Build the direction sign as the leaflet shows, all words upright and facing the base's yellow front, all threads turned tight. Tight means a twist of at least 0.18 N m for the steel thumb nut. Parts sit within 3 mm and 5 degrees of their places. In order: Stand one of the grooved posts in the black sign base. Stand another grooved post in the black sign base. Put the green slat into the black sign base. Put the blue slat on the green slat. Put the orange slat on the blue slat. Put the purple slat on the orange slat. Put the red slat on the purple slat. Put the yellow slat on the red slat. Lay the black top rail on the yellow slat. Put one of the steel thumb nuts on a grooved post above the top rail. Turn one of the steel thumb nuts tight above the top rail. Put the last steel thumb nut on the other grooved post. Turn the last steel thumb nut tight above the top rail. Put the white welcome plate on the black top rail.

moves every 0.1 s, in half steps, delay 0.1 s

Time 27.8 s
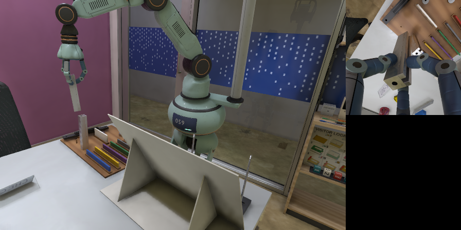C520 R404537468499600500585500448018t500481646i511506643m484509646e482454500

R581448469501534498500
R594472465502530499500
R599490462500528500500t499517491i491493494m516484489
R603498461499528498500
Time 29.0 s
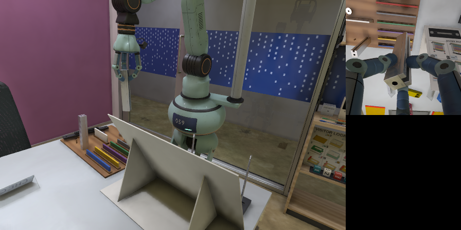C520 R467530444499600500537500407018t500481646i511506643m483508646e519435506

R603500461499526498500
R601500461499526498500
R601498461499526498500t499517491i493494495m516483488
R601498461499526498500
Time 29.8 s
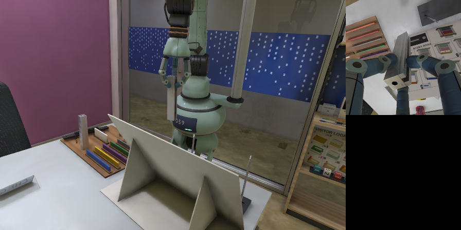C520 R511530427499600500498500400018t500481646i511506643m483508646e527434505

R577500470499520498500t499517491
R554500479499514498500
R532500487499508498500
R514498492
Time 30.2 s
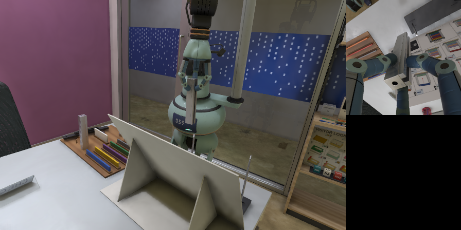C520 R524530422500600501487501401018t500481646i511506643m483508646e529435502

hold
Rt499517492i495494497m516482488
R500500500t499517492
R501500498t499517492
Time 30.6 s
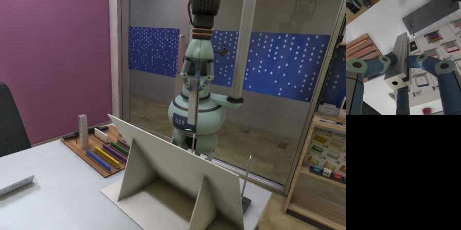C520 R524530422500600500487500401018t500481646i512506644m483508646e529435502

R508506483501500502500t499517491
R514510467502500506500
R517512458502498506500t499517491
R516514460504498505500t499517491
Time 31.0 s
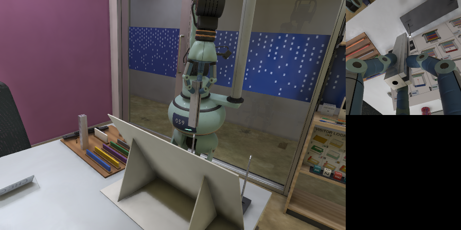C520 R527532416497600501487501401018t500481646i512506644m484508646e530437496

R510516476t499517491i495494496
R506516490t499517491
R501510498498500501500t499517491
Rt499517491i496495497
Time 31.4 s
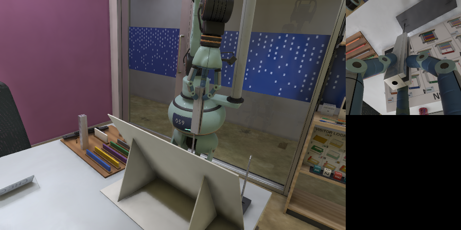C520 R528535413496600503487502401018t500481646i512506643m484508646e530439491

Rt499517491
Rt499517491
Rt499517491
R502498499t499517491
Rt499517491
Rt499517491
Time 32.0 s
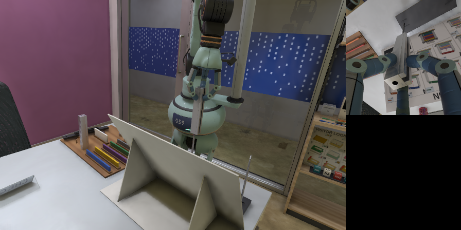C520 R528535413496600502487502401018t500481646i512506643m484508646e530439491

Rt499517491
Rt499517491
Rt499517491
Rt499517491
R502502499t499517491
R502504499t499517491
R500506500t499517491m516483488
R500506500t499517491
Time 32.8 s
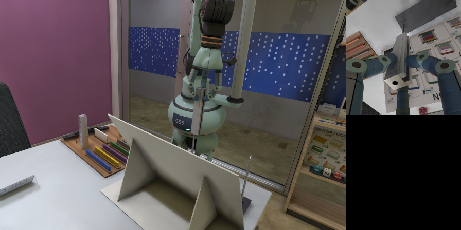C520 R529536412496600502487502401018t500481646i512506643m484508646e530439491

R500506500t499517491
R500506500t499517491
Rt499517491
Rt499517491i496494497
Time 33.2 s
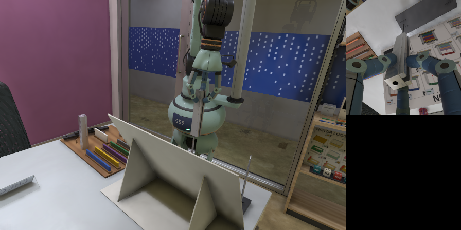C520 R529537412496600502487502401018t500481646i512506643m484508646e530440490

Rt499517491
Rt499517491
R500500500t499517491
R500504500t499517491
R500508500t499517491
R500508500t499517491
R500508500t499517491
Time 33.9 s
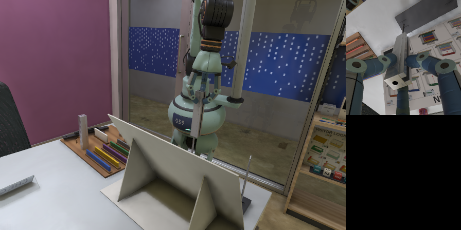C520 R529538412496600502487502401018t500481646i512506643m484508646e530440490

R500506500t499517491
R500506500t499517491
Rt499517491
Rt499517491
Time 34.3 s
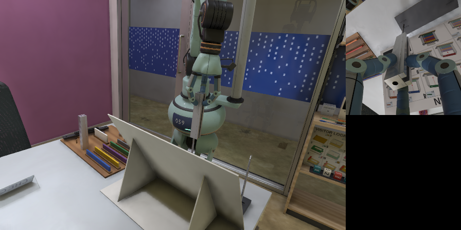C520 R529539412496600502487502401018t500481645i512505643m484508645e530440489

Rt499517491
Rt499517491
Rt499517491
R496500501t499517491
R492500500t499517491
R490500501t499517491
R494500500t499517491i496495497
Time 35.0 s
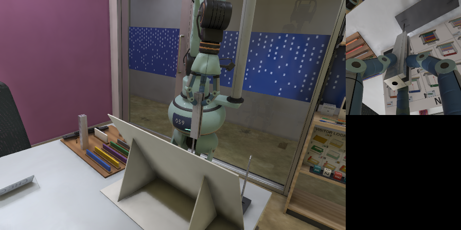C520 R527539413496600502487502401018t500481645i512505643m484508645e530440489

R504500499t499517491
R512500499t499517491
R516500500t499517491
R517500501t499517491
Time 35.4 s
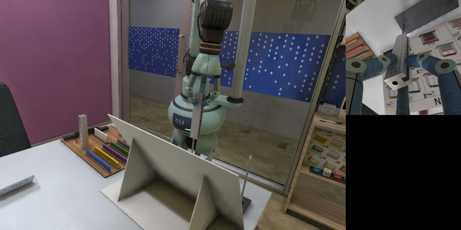C520 R529540412496600502487502401018t500481645i512505643m484508645e530440489

Rt499517491
Rt499517492i495495497m515483489
R494500500t499517492
R487500499t499517492
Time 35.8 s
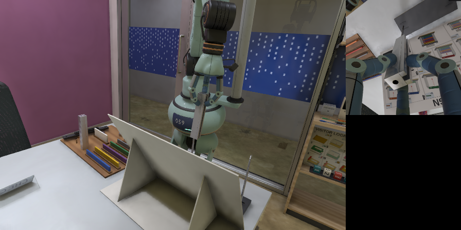C520 R530540412496600502487502401018t500480646i513505643m484508645e531440489

R490502501t499518492
Rt499518491
R500500500t499518491
Rt499518491
Rt499518491
Rt499518491
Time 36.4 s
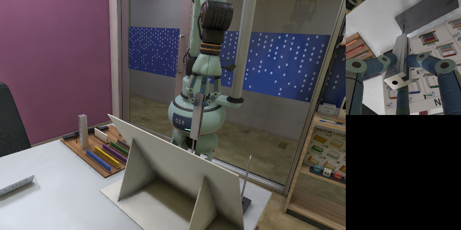C520 R529540412496600502487502401018t500480646i512505643m484508645e530440489

R500502500t499518491
R500516500501502498500t499518491
R498534501501504498500t499518491
R498546499t499518491
R498554501499502498500t499518491
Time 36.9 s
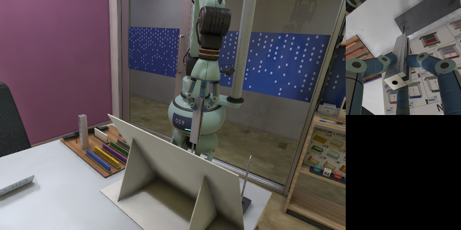C520 R528546412497600503486503401018t500480646i512505643m484508645e530442486

R498562501t499518491
R500570500t499518491
R500572500t499518491
R500574500t499518491
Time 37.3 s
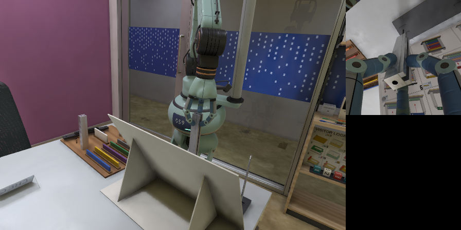C520 R528561412498600503485503401018t500480646i512505643m484508645e529446479

R501572502t499518491
R501566502t499518491
R501550502t499518491
R501534502t499518491
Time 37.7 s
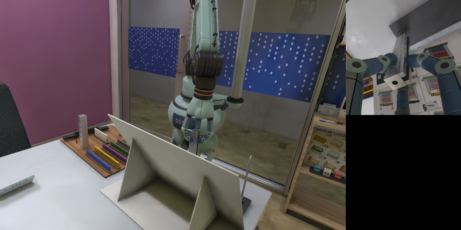C520 R528575412498600503485503401018t500480646i512505643m484508645e529451472

R500522500t499518491
R500518500t499518491i495496497
R500516500t499518491
R500514500t499518491
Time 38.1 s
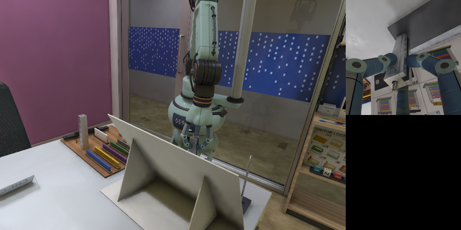C520 R528580412498600503485502401018t500481646i512505643m484508645e529454469

R501508502t499518491
Rt499518491
Rt499518490
Rt499518490i495495497
R500500500t499514494i496496498m511487493
Rt500505498i499499499m504495498
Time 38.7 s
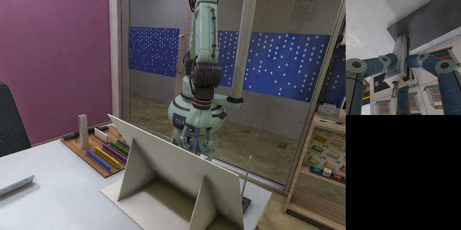C520 R528581412498600503485502401018t500481645i512506644m484509646e529454469

Rt500499500i501500500m499500500
Rt500497500i503501500m497501500
Rt500495500i504502500m496502500
Rt500491500i510507501m491505500
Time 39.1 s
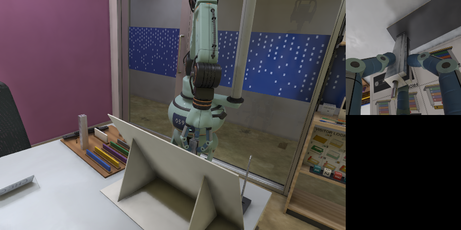C520 R528581412498600503485502401025t500477646i515507644m481510646e529454469

Ri510507502
Rt500496500m495503500
R502496499i504503502
R502476499
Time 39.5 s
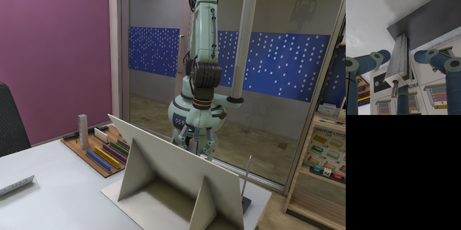C520 R528581412498600503485502401043t500470646i525514646m474514646e529454469

R500450500
R500426500
R500418500
R499428498
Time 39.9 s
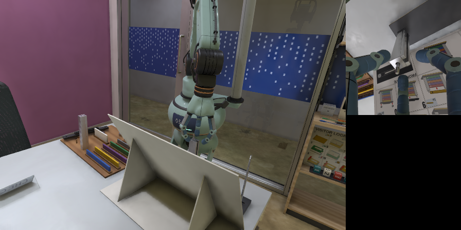C520 R528567412498600502485502401044t500470646i525515647m474515646e529448477

R498448499502502499500t500499501i501501500m499501501
R488474503502508499500
R476492509500516500500t500499500
R461500515500524500500
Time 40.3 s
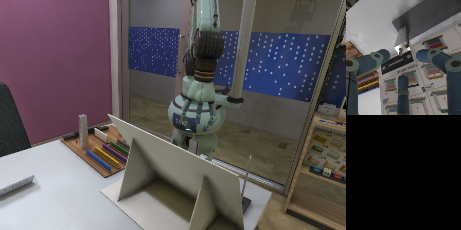C520 R526559413498600503479502402046t500469647i526515647m473515647e528445481

R452500520500532500500
R446500521500536500500
R444500522500538500500
R444500522500538500500
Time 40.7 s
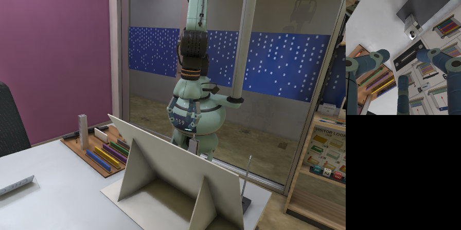C520 R515559418499600503455502411046t500469646i526515647m473515647e524444484

R442500522501538502500
R442500522501538502500
R442500522500538500500
R444500522498538501500
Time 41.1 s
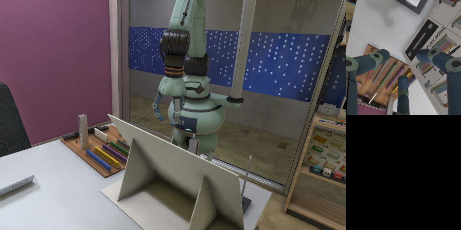C520 R502559423500600503431502427046t500469646i526515647m473515647e520443486

R444500522499538502500
R444500522501538502500
R444500522501538502500
R444500522501538502500
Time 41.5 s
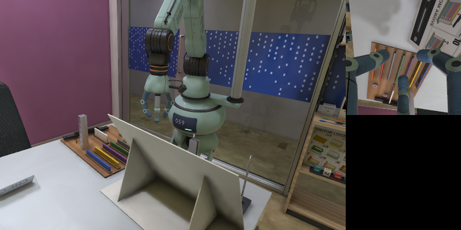C520 R490559427501600502413502450046t500469646i526515647m473515647e516443488

R444502522500538500500
R446502521500538500500
R446502521501538502500
R448502521501536502500
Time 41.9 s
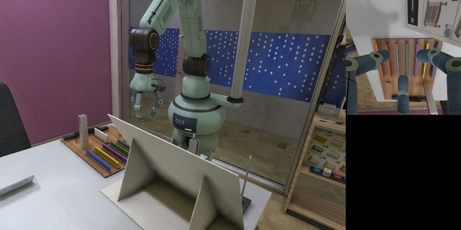C520 R478560432501600502403502477046t500469646i526515647m473515647e512443489

R448502521501536502500
R448502521499538502500
R446504521499538502500
R442504522500538500500
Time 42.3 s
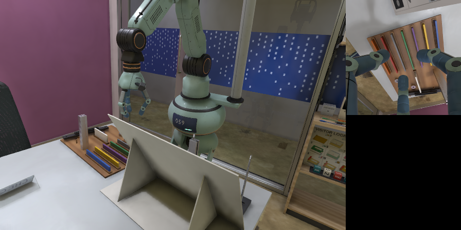C520 R466560437501600501400501505046t500469646i526515647m473515647e507444490

R440506523500538500500
R440506523501538502500
R440506523501538502500
R441506525501538502500
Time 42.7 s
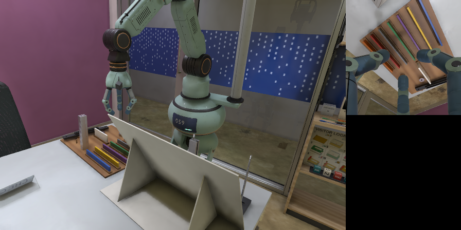C520 R453562442502600501406501533046t500469646i526515647m473515647e501447490

R442506522501536502500
R442508522501536502500
R444508522501538502500
R444508522499538502500
